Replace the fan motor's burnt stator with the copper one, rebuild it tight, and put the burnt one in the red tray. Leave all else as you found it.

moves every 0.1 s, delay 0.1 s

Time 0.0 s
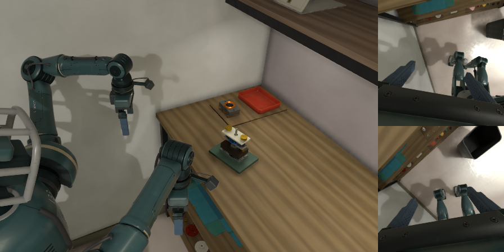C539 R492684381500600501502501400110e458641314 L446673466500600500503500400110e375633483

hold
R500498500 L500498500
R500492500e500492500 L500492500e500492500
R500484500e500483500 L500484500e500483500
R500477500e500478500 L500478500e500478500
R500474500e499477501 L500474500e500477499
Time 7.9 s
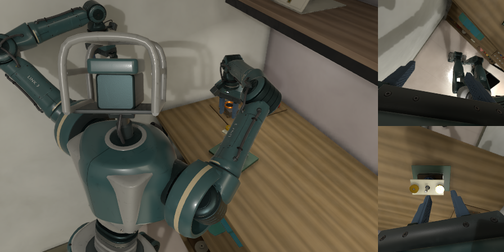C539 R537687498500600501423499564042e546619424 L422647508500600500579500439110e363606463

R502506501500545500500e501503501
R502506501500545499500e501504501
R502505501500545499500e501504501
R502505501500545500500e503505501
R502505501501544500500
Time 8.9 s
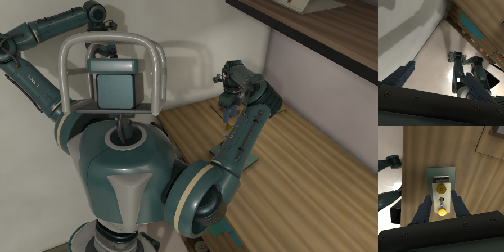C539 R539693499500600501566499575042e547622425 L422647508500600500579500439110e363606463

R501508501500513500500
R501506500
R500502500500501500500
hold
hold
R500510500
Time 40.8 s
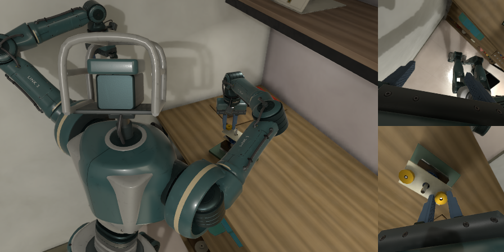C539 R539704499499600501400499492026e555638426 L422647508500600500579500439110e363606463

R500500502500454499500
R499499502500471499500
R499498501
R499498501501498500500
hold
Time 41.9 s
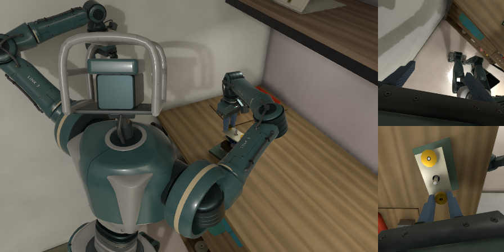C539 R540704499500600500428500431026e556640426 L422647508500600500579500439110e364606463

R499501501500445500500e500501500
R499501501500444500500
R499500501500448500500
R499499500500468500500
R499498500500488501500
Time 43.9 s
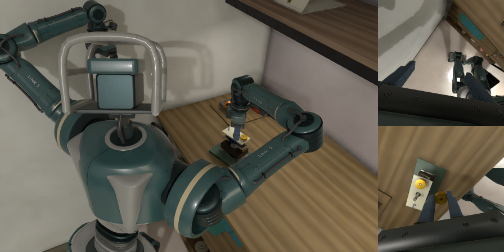C539 R544694471500600502472502404026e573632401 L422647508500600500579500439110e363606463

R508503450499531500500
R507511456499528500500
R506520465499523500500
R504533478500513500500
R502543488500505500500e505516497
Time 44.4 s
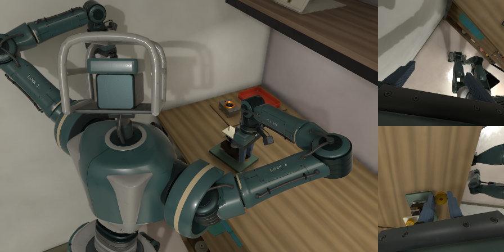C539 R548699447500600501428501431026e581631380 L422647508500600500579500439110e363606463

R501549495e504518505
R500550499e503520510
R500547500e502522512
R500541500e501519511
R500530500
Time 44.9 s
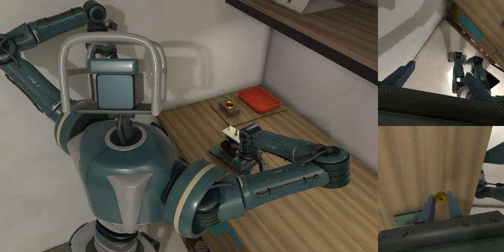C539 R549724444500600501425500434026e583642382 L422647508500600500579500439110e363606463

R500519500
R500513500
R500510500
R500505501
R500502501500500500517
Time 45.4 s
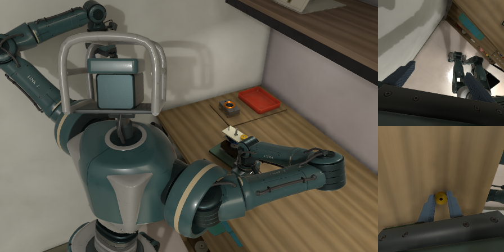C539 R549735443500600501425500434026e583647385 L422647508500600500579500439110e363606463

hold
hold
hold
hold
hold
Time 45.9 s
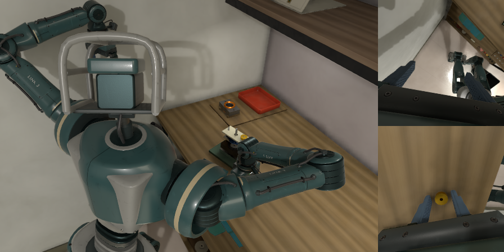C539 R549736444500600501425500434043e583648385 L422647508500600500579500439110e363606463

R500491500
R500480500
R500468500
R500461500
R500457500e498478490
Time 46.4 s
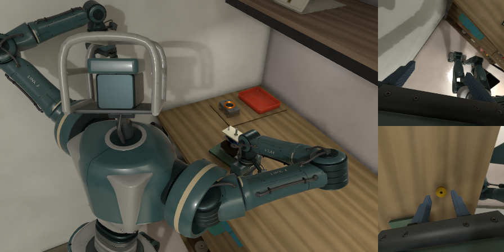C539 R549726444500600501425501434043e583644383 L422647508500600500579500439110e363606463

R500456500e497477490
R500455500
R500457500
R500462503500504500500
R501469506500509500500
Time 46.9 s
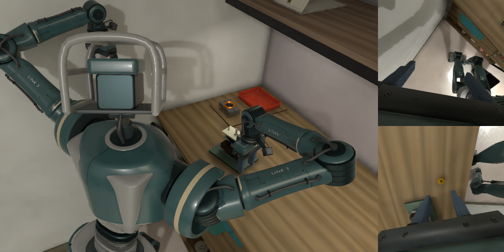C539 R548702444500600501424501434043e582633377 L422647508500600500579500439110e363606463

R501480508500515500500
R501490508499520500500
R501496508499523500500e496492508
R501499510500525500500e496492508
R501500514501532500500e495493511
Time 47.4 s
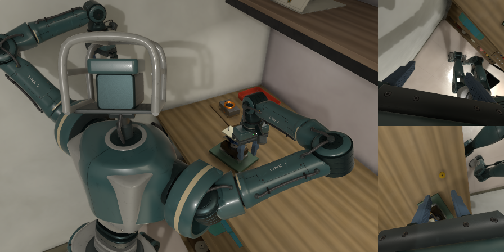C539 R549694448500600500407500464043e580628379 L422647508500600500579500439110e363606463

R502500517500539500500
R503500519500544500500
R502501520500546500500
R502501520500546500500
R502500519500546500500e490491517
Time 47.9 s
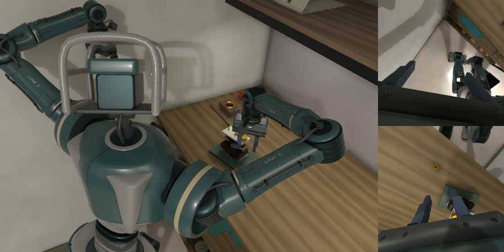C539 R550694458500600501408499539043e577625387 L422647508500600500579500439110e363606463

R502500519500547500500
R502499520501547499500
R503500521500546499500
R503500521500546500500
R502500521500546500500
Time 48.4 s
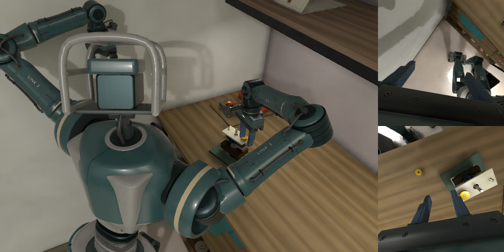C539 R551694469500600500470500596043e571621397 L422647508500600500579500439110e364606463

R502500520500546500500e486493518
R502500520500547500500
R502499520501546500500
R502501517501544500500
R502502514500539500500
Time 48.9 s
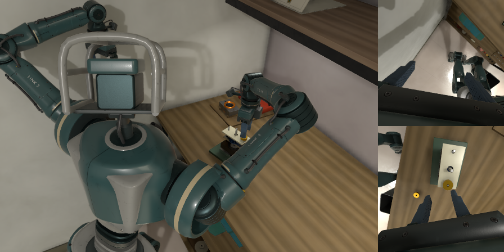C539 R552694480499600501554499584043e564619407 L422647508500600500579500439110e363606463

R501504511500527500500
R501506508500514500500
R501504504500506500500
R500501502
hold
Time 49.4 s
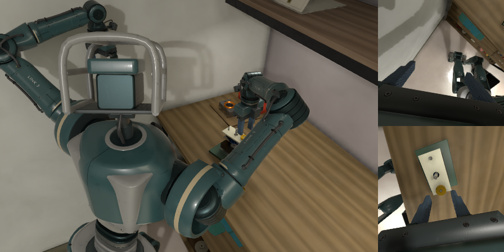C539 R553696484499600501580500560043e560620412 L422647508500600500579500439110e363606463

R500500500
R500502500
R500510500
R500518500
R500521500
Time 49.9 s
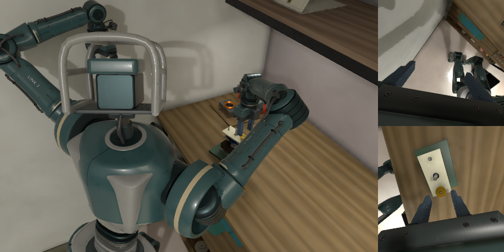C539 R553699484499600501580500560043e561621412 L422647508500600500579500439110e363606463

R500520500
R500512500
hold
hold
R500500500500500499477
hold
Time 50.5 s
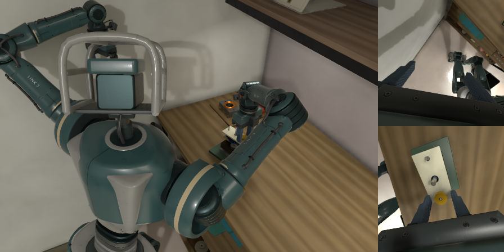C539 R553705484499600501580500561043e561624414 L422647508500600500579500439110e363606463

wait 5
R500500500500500500490
hold
hold
hold
hold
R500500500500478500500
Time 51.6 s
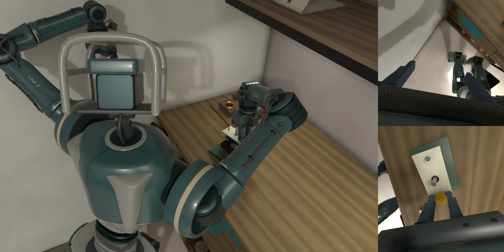C539 R552705484500600501580499561026e561624414 L422647508500600500579500439110e363606463

R500500500500455500500
R500500500500447500500
R500500500500447500500
R500500500500447500500
R500500500500447500500
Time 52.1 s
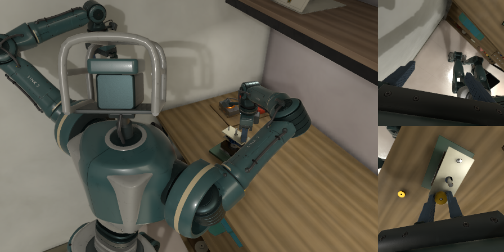C539 R552705484500600501510499599026e564628413 L422647508500600500579500439110e363606463

R500500500500447500500e504506499
R500500500500447500500
R500500500500447500500
R500500500500447500500
R500500500500446500500
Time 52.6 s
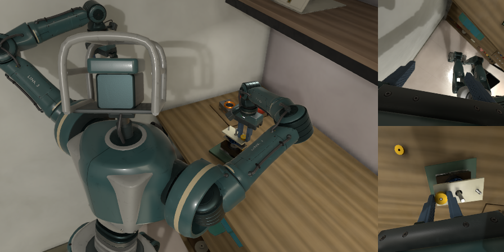C539 R553705484500600501422499563026e567632412 L422647508500600500579500439110e363606463

R500500501500446500500
R500500501500447500500
R500500501500447499500e501504500
R500500501500447499500
R500500501500447499500
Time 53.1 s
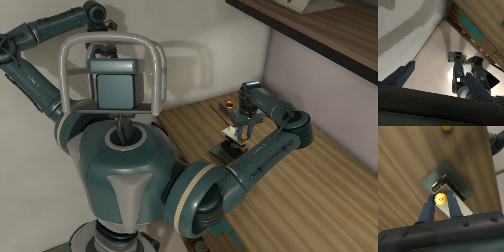C539 R553705484499600501405500469026e569636411 L422647508500600500579500439110e363606463

R500500501500447499500
R500500501500447499500
R500500501500447500500
R499500501500446500500e500501500
R499500501500446500500
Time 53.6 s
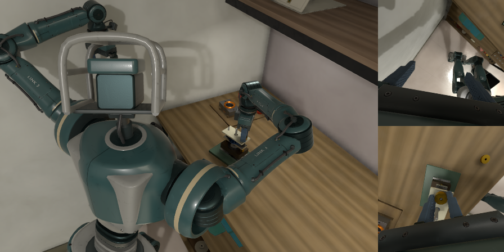C539 R553705484500600501474501403026e570640411 L422647508500600500579500439110e363606463

R499500500500447500500
R499500500500447500500
R499500500500447500500
R499500500500447500500
R499500500500447500500
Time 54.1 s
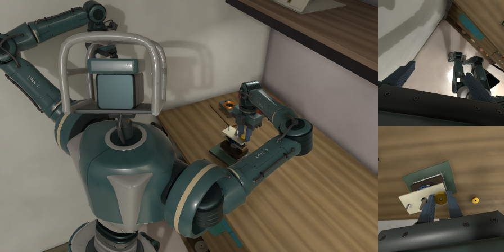C539 R553705484500600501567501426026e570642411 L422647508500600500579500439110e363606463

R499500500500446500500
R499500500500450500510e500501500
R500500500500469500508
R500500500500489500500
hold
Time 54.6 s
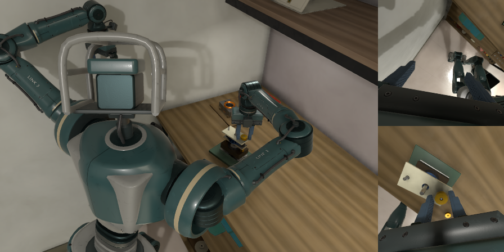C539 R552705484500600501600500494034e571644411 L422647508500600500579500439110e363606463

R500500500500504500500
R500500500500523500500
R500500500500543500500
R500500500500553500500
R500500500500555500500
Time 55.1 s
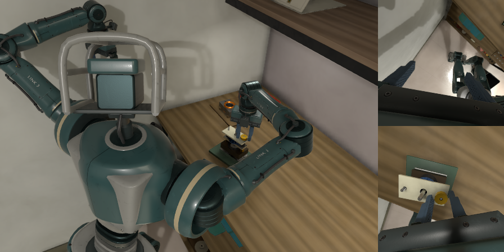C539 R553705484500600501592500462034e571643411 L422647508500600500579500439110e363606463

R500500500501556500500e499493500
R500500500501556500500
R500499500500555500500
R500500500500555500500
R500500500500556500500
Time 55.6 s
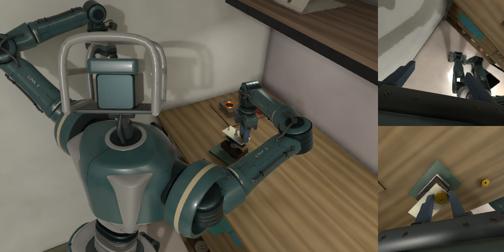C539 R553705484500600501504501400034e570641411 L422647508500600500579500439110e363606463

R500500500500556500500e497492501
R500500500500555500500
R500500500500555500500
R500500500500555500500
R501500500501555500500
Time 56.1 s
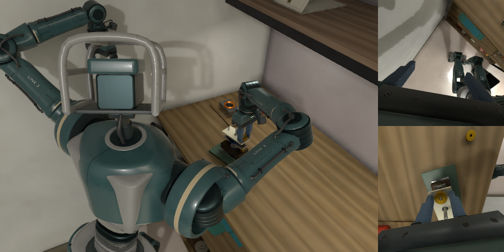C539 R552705484500600501416500446034e569638411 L422647508500600500579500439110e363606463

R500500500501556500500e498491499
R500499500500556500500
R500500500500555500500
R500500500500555500500
R500500500500555500500
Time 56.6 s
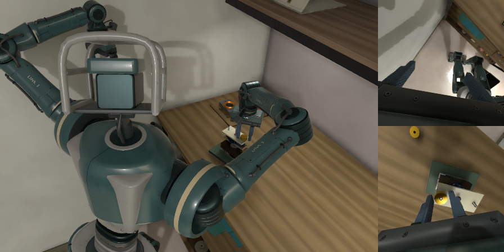C539 R553705484500600501410499544034e568634412 L422647508500600500579500439110e363606463

R500500500500555500500e494490503
R500500500500555500500
R500499500500556500500
R500500500500556500500
R500500500500555500500
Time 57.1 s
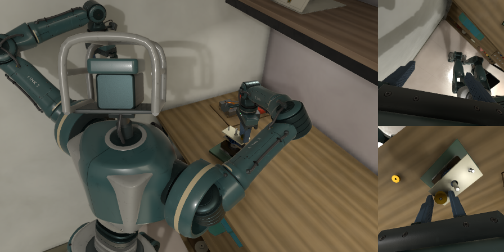C539 R553705484500600501493499600034e565629413 L422647508500600500579500439110e363606463

R500500500500555500500
R500500500500555500500
R500500500500555500500e491488503
R500499500500552500500
R500500500500533500500
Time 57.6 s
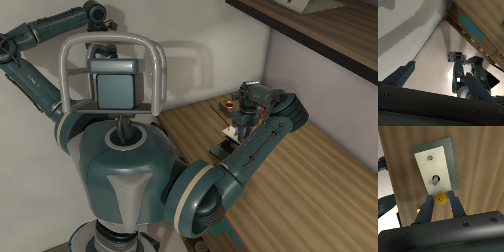C539 R553705484500600501575500566034e562624414 L422647508500600500579500439110e363606463

hold
hold
R500500500500500500500
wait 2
R500500499500500500486
hold
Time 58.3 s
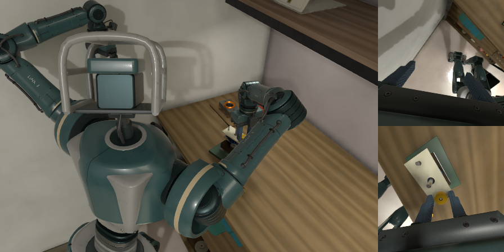C539 R553705484500600501591500541033e560623414 L422647508500600500579500439110e363606463

R500500500
hold
R500500500500496500500
R500500500500477500492
R500500500500456500500
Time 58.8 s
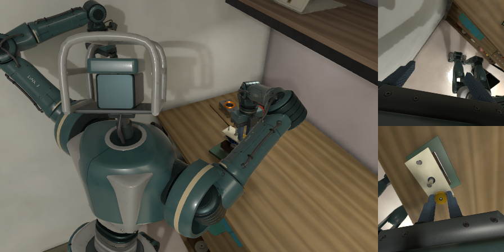C539 R553705484500600501590500543025e560623414 L422647508500600500579500439110e363606463

R500500500500447500500
R500500500500445500500
R500500500500445500500
R500500500500445500500
R500500500500445500500
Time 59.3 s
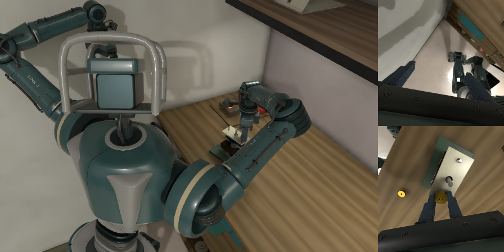C539 R553705484500600501510499600025e564628413 L422647508500600500579500439110e363606463

R500500500500444500500
R500500500500444500500
R500500500500445500500e503506499
R500500500500445500500
R500500500500445500500
